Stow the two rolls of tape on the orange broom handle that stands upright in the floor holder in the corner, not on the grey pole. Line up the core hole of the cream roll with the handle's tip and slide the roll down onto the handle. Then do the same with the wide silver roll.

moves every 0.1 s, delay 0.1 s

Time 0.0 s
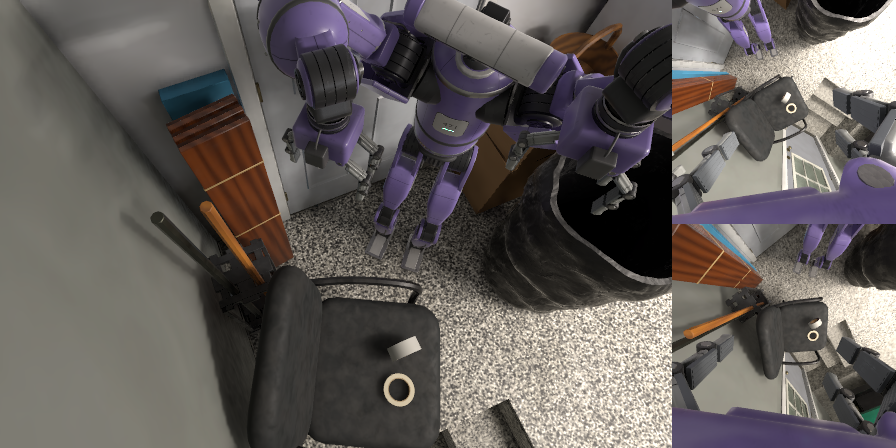C568 R498667346500600500593500463128e477632424 L587645331500600500593500463128e653625364

hold
R500503499e495506496 L500503499
R499510497501500500500e486519488 L499509496501500500500e499507494
R498517496502500499500e478533481 L497517493502500499500e498515487
R497522495e475542478 L493530485504500498500e495525478
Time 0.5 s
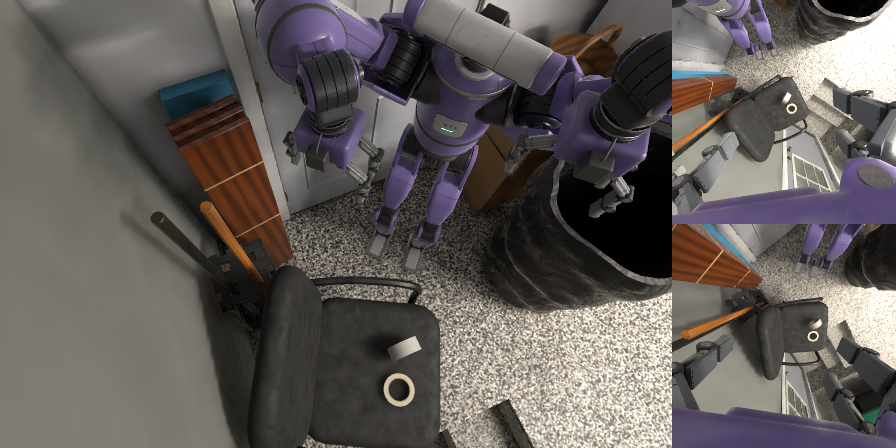C568 R498670346500600501593500463128e475635422 L587648330500600501593500464128e653626363

R498523496e477544480 L489544476506500498500e491531471
R500527500e478546481 L488557471508500497500e487537465
R501523502e485538487 L490553475507500497500e488537468
R501519502e492528492 L492545481506500498500e489534474
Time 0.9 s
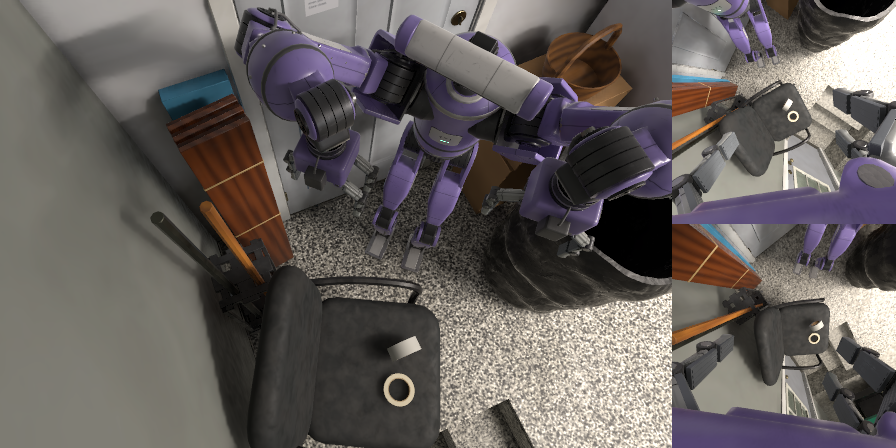C568 R497682344501600502593500463128e464654412 L583670319504599511593500463128e649639351

R501517502e496522496 L494540486505500498500e491532479
R501518502e497521497 L495540487505500498500e492532480
R501519501e498520499 L495540487504500498500e493532481
R500520500e498520499 L495539487504500498500e494531483
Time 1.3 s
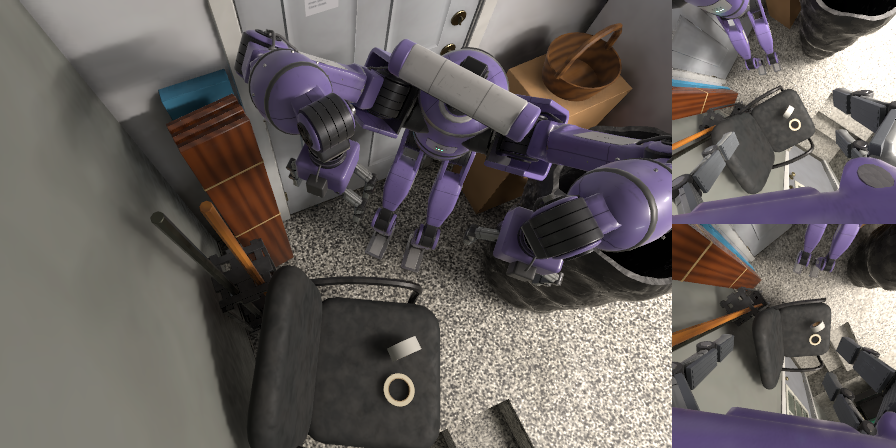C568 R497690345501600501593500463128e461666410 L580688313507598519593500463128e645654340

R500519501e498519499 L496535490504500499500e494529486
R501518502e499519500 L496533492503500499500e495528487
R501517502e499519499 L497530493503500499500e495527489
R500517501e499520499 L497530493503500499500e495526490
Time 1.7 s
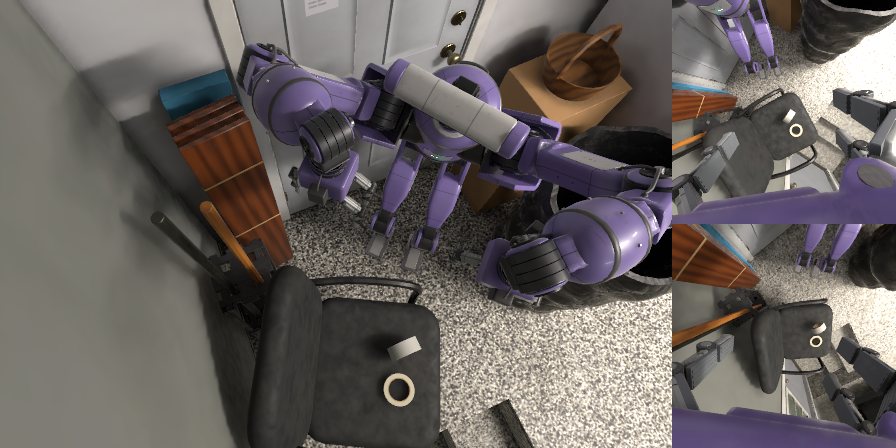C568 R498699345501600501593500463128e460674410 L578703308509597524593500463128e643667334

R500520500500500500500e498521499 L497532493503500499500e496527490
R499524498e497523497 L497532493502500499500e496527490
R498527495501500500500e496525494 L498531494502500499500e496527490
R498527494502500499500e497525492 L498529495502500499500e496526491
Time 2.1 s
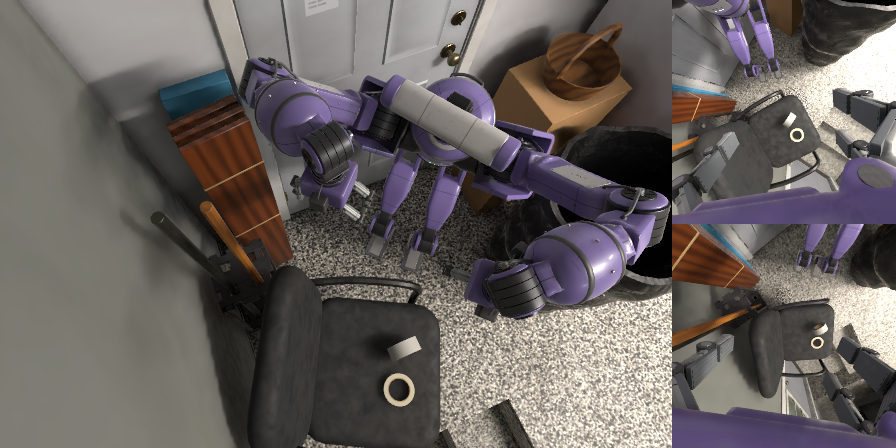C568 R497708345501600501593500463128e460684409 L577717305511595528593500463128e641679329

R498527494502500499500e497524492 L498528495502500499500e496525492
R498523495502500499500e498522492 L498523495502500499500e496523493
R499517497e499519493 L499517497e496519495
R500509498 L499510499501500500500e498511498
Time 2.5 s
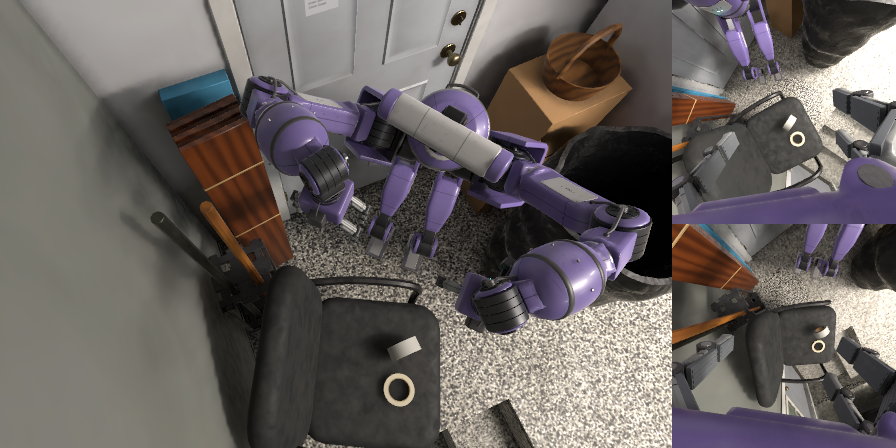C568 R496719342502600504593500463128e458694406 L576728303512594531593500463128e639690326

R500503500 L500503500
hold
hold
R499502499501500500500
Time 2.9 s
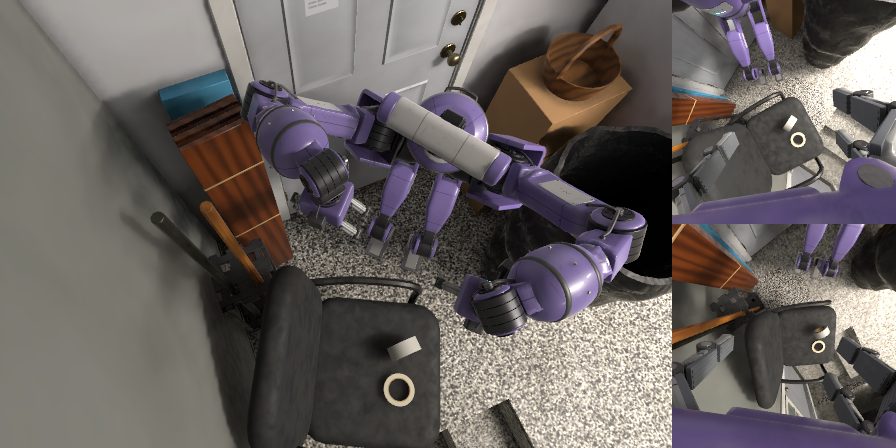C568 R497720342502600504593500463128e458697405 L576729303512594531593500463128e639692325

hold
L500504498500500500460
L499511496500500500460e501509493
L498522491499499500460e502515488
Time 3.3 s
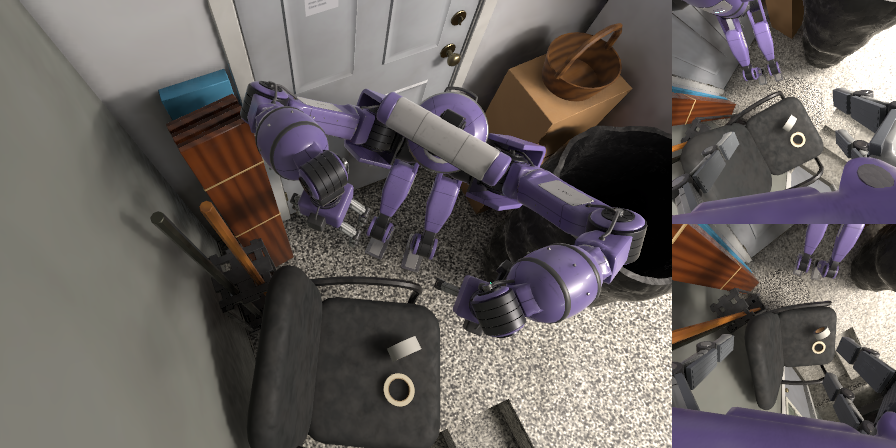C568 R496720342502600505593500463128e458697405 L576731302512594531593500463128e639693325

L497535485e502516488
L496545482499499500460e501515489
L496549481499499500460e500516489
L496550481498499501467e500517488
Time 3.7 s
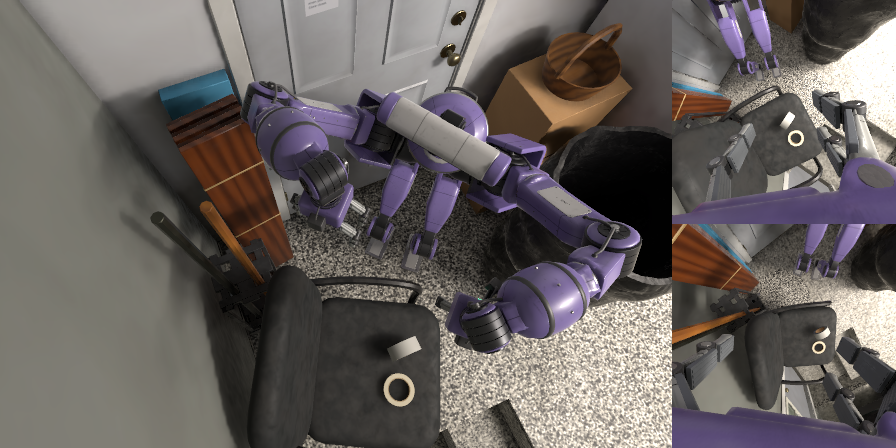C568 R496720342502600505593500463128e458697405 L575747296512595530594499465088e639699320

L496551481498498501500e500517489
L497550482e498516489
L497550482498499501500e497517489
L497551482497498501500e497518489
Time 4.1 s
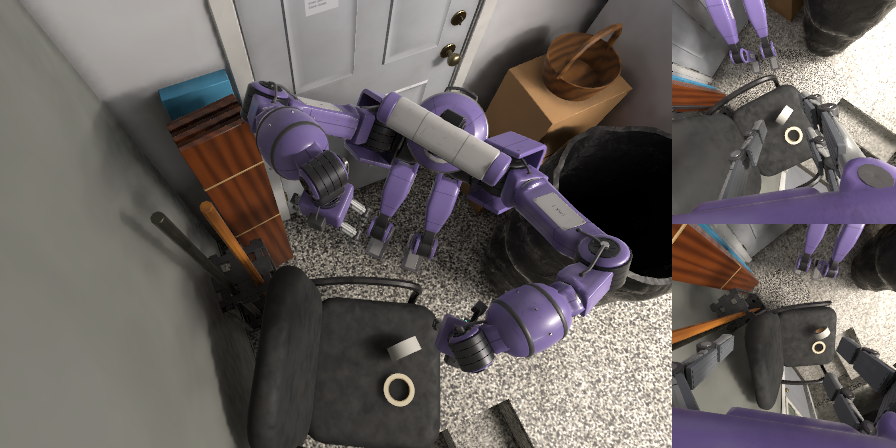C568 R496720342502600505593500463128e458697405 L573768288511595529594499466055e639706315

L497552483497498501500e496519489
L497551483497498501500e495518490
L498551482497498501500e493518490
L498551482497498501500e495519491
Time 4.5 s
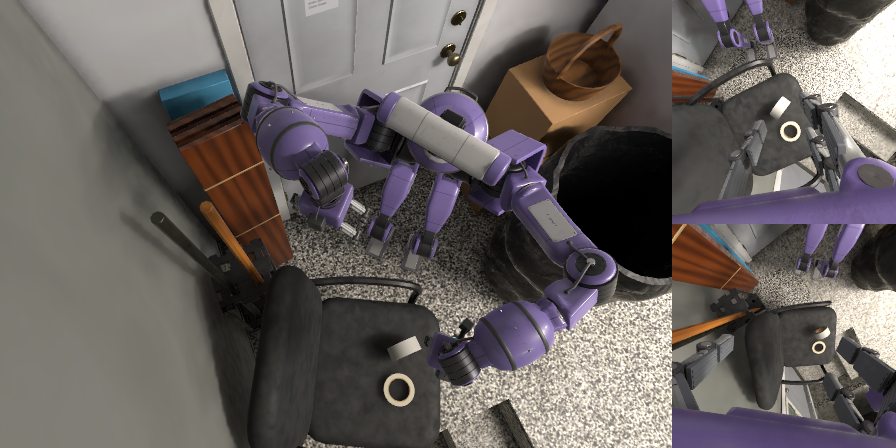C568 R496720342502600505593500463128e458697405 L572791280509596526595499469055e636714310

L498551483497498502500e493521490
L498551483496498502500e492520491
L498551483496498501500
L498550483496498501500
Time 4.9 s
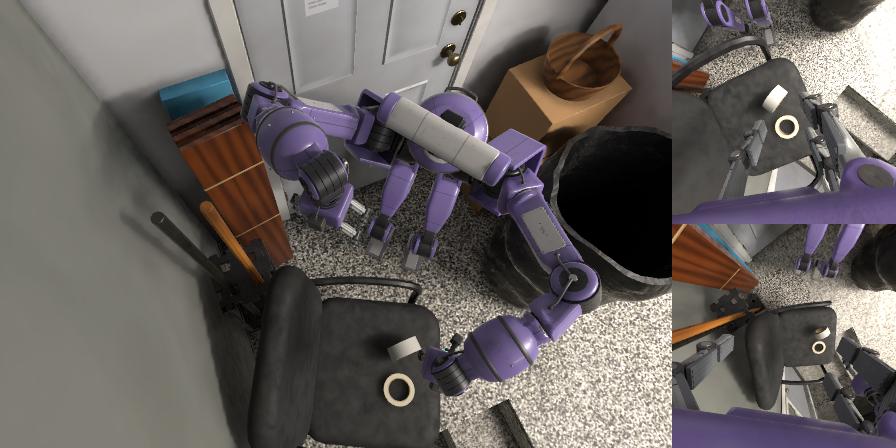C568 R496720342502600505593500463128e458697405 L571814273507597522596499472055e632723306

L498551484495498502500
L498551484495498502500
L498551484495497502500e488525493
Re500500499 L498551484495497502500e487526494
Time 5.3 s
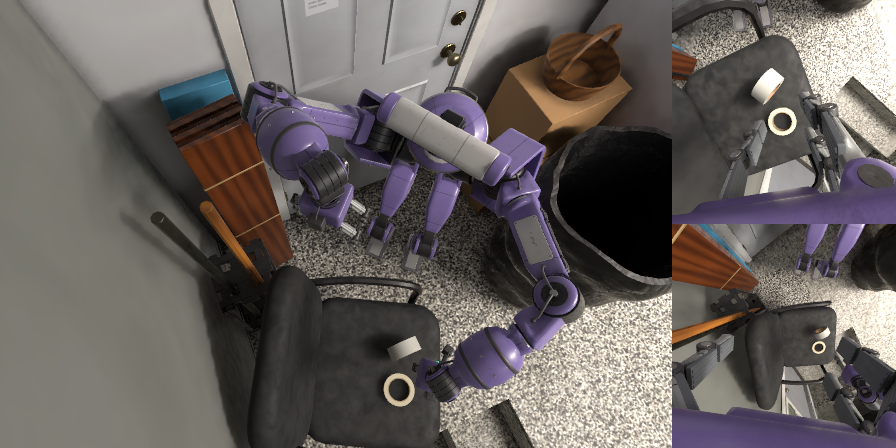C568 R496720342502600505593500463128e458697405 L571836266505599516597499475055e628735302

L498551484495498502500e488529495
L499552484495498501500e487532496
L499552484494497501500e486533497
L499552485494497501500e486534499
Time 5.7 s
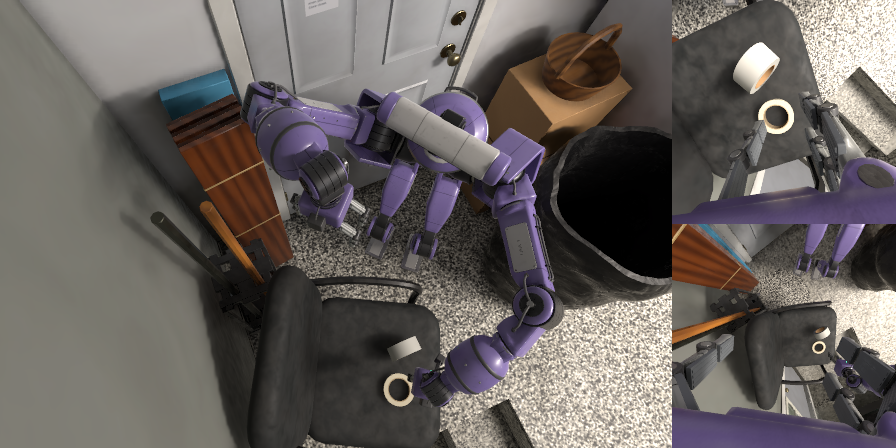C568 R496720342502600505593500463128e458697405 L570859259503599510598499478055e622748299

L498551485495498502500e485536501
L498551487495498502500
L499549488495498501500
L499542491496498501500
